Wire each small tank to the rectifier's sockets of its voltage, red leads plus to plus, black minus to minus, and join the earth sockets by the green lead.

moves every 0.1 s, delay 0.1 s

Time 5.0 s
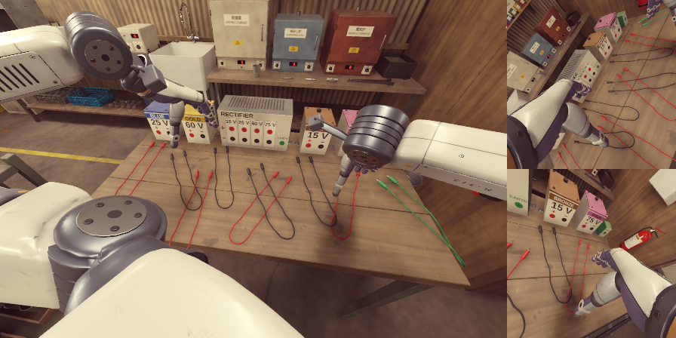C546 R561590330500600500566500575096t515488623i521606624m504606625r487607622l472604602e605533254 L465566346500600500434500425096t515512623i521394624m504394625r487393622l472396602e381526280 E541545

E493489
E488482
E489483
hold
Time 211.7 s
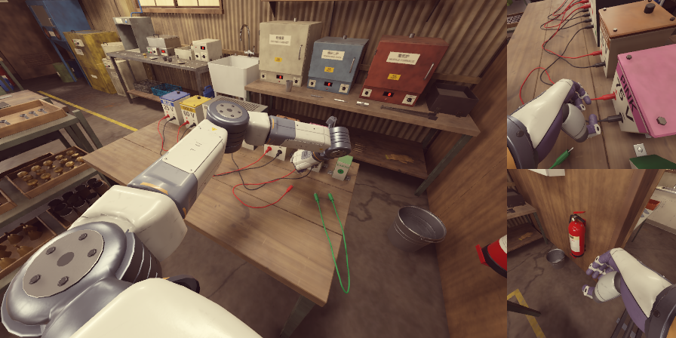C541 R631561276504586551600500491022t515529624i521565626m504565625r488566622l472568609e629540177 L555622387529588537594482471012t517472606i517434608m506456574r490459564l478461558e491555346 E539541

L528514452504487508500
L528514452504487508500r500501501
L527513454504488507500
L524513459504489506500
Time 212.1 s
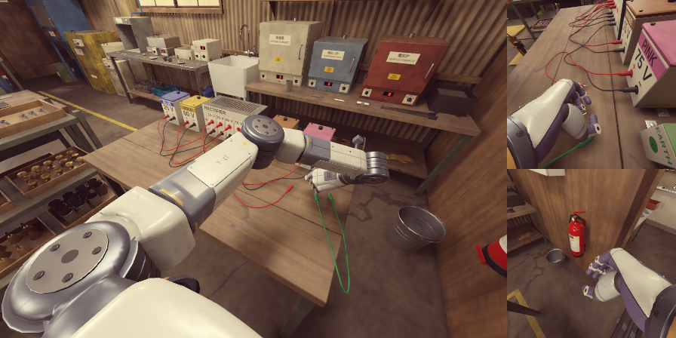C541 R631561276504586550600500491022t515529624i521565626m504565625r488566622l472568609e629540177 L566627368512588546599493487011t517472606i517434608m506456574r490459566l478461559e511562335 E539541

L518509469503492505500
L512507479502495503500e521515478
L506503490
L502502497500499500500
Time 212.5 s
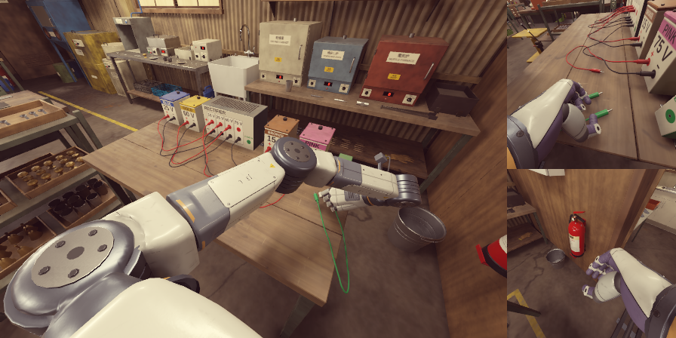C541 R631561276504586551600500491022t515529624i521565626m504565625r488566622l472568609e629540177 L572631357502586550600499497011t517472606i517434608m506456574r490460566l478461559e520568326 E539541

L500500500
hold
hold
hold
hold
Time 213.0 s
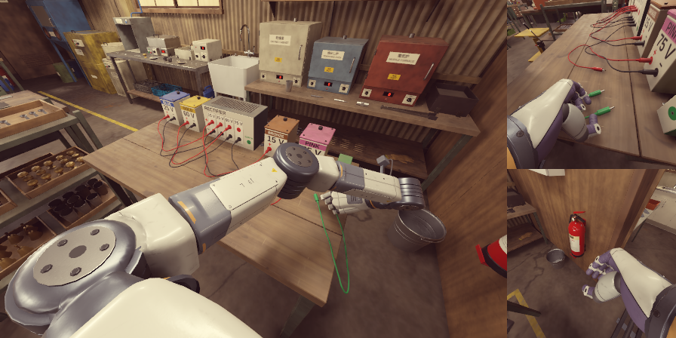C541 R631561276504586551600500491022t515529624i521565626m504565625r488566622l472568609e629540177 L572631356502586550600499497011t517472606i517434608m506456574r490460566l478461559e520568325 E539541

L501502506
L501505511501499501500e504508494
L501509513e504514492
L501513511
L501513508500499500500
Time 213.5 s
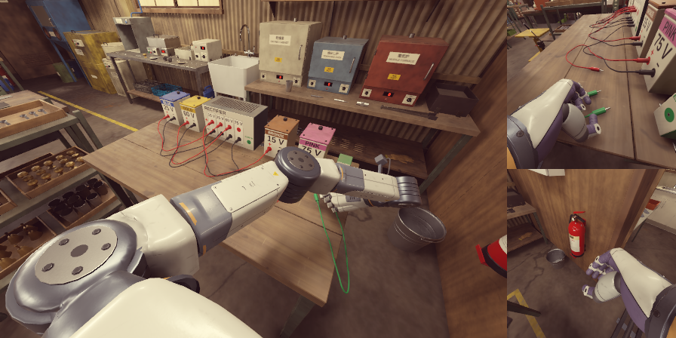C541 R631561276504586551600500491022t515529624i521565626m504565625r488566622l472568609e629540177 L572633360500586551600500499011t517472606i517434608m506456574r490460566l478461559e522572323 E539541

L500512503t501495500i501505500
L500508501
L500505500t500496500i500505500
Li500505500
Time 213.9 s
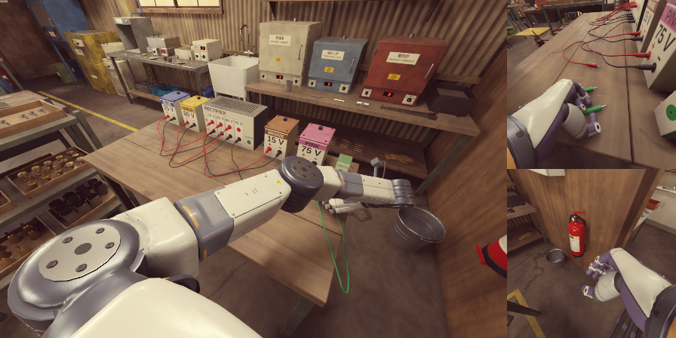C541 R631561276504586551600500491022t515529624i521565626m504565625r488566622l472568609e629540177 L572638362500586551600500499005t518468606i518438608m506456574r490460566l478461559e523574320 E539541

Lt500499500i501505500
Lt500498500i501505500
Lt500499499i500503498
Lt500492496i501509495m500500497r500500498l500499498
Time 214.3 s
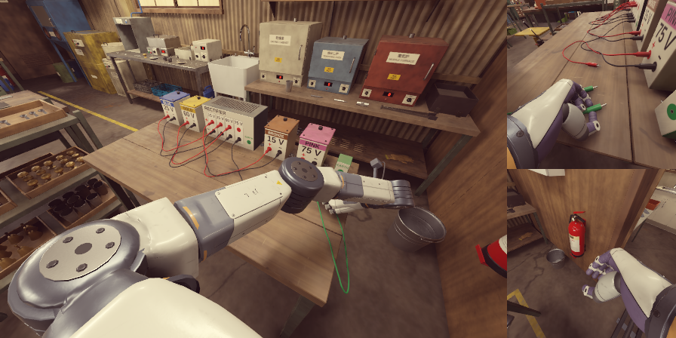C541 R631561276504586551600500491022t515529624i521565626m504565625r488566622l472568609e629540177 L573638362500586551600500499002t518467607i519442609m506456574r490460566l478461559e523574321 E539541

L500500500t501486493i502513492r500500497l501500497
L501494498500502499500t501491496i502509496m500500497l501499497
L501488497500505497500t501493497i500507497m500500497r500500497l501499498
L502486500499508495500m500500497r500500497l501499498
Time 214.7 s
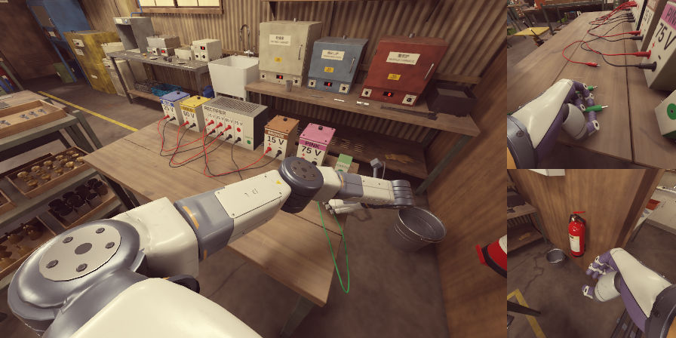C541 R631561276504586551600500491022t515529624i521565626m504565625r488566622l472568609e629540177 L573636361502586551600499498001t517466606i522444608m506456571r490460563l479460556e521572323 E539541

L502489505498511493500m500500497l500500498
L504490510497514492500m500500497r500500497l500500498
L505491513497515491500m500500497l500500498
L507491517497516490500m500500497r500499497l500499498
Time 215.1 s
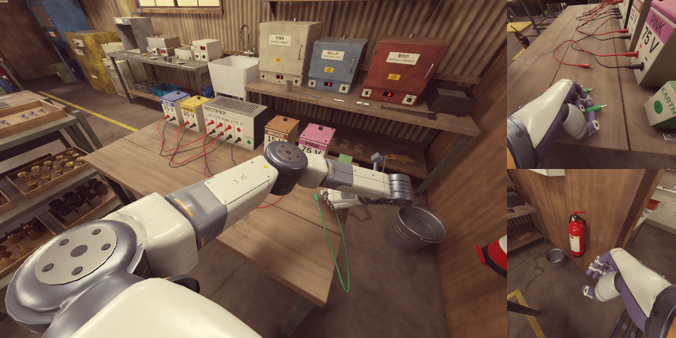C541 R631561276504586551600500491022t515529624i521565626m504565625r488566622l472568609e629540177 L575632363518586547598490482001t517466606i519444608m506456567r490460560l479460554e512567333 E539541

L508492520497516490500m500500497l500499498
L509492523497515491500
L509494522497514492500m500499498r500499499l500499499
L507496518498511494500
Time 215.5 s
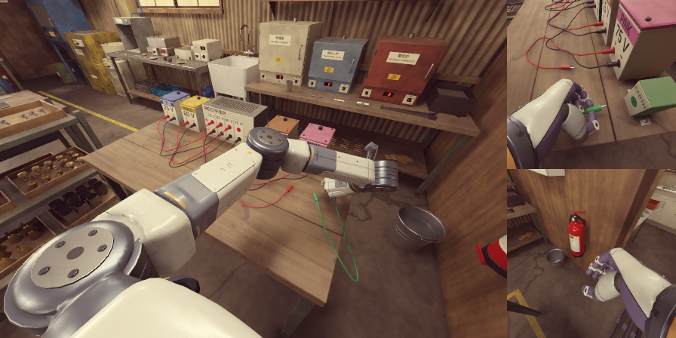C541 R631561276504586551600500491022t515529624i521565626m504565625r488566622l472568609e629540177 L579629371538585538590476463001t517466606i519444608m506456564r490459557l478459552e504564339 E539541

L505498512499507495500
Lr500499499
L500499502500501499500
L500500500
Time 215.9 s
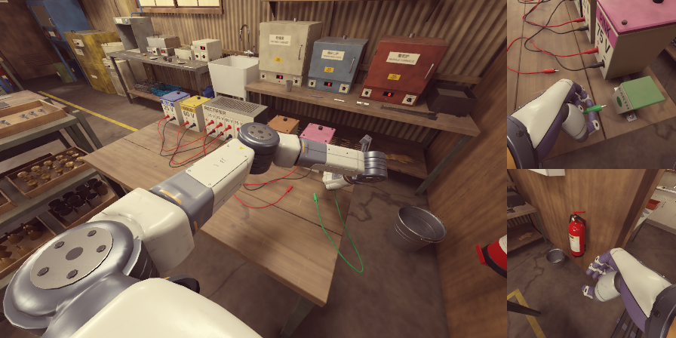C541 R631561276504586551600500491022t515529624i521565626m504565625r488566622l472568609e629540177 L581628375546583533585471456001t517466606i519444608m506455563r490458556l478458551e502564341 E539541

hold
hold
hold
L503500506497501502500
L506500511494501503500
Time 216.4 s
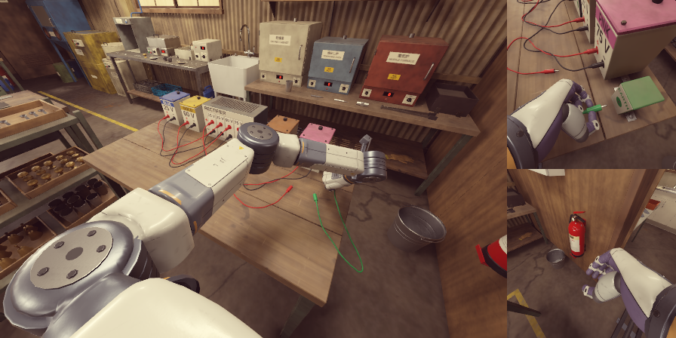C541 R631561276504586551600500491022t515529624i521565626m504565625r488566622l472568609e629540177 L581628375546583532585471455001t517466606i519444608m506455563r490458556l478458551e502564340 E539541

L508500513495500503500
L507500512
L505500510
L504500508
